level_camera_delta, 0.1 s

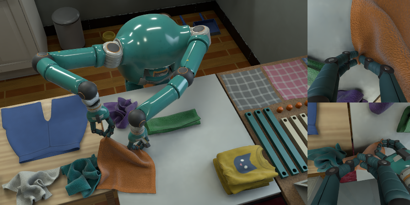R -181 1073 658, 21 95 -22, 94 -14 30, 0, tips 0 -6 143, 12 4 144, -12 9 146. L -45 1196 664, 0 100 1, -82 1 -57, 1, tips 0 8 143, 12 -9 145, -12 -10 145. Base. Camera 1993, 2 79 61, 100 -2 0

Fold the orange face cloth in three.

R500500500t500502499i500501500m500496498 L499503500500500500499t500491496i500508497m500508497 B500500500
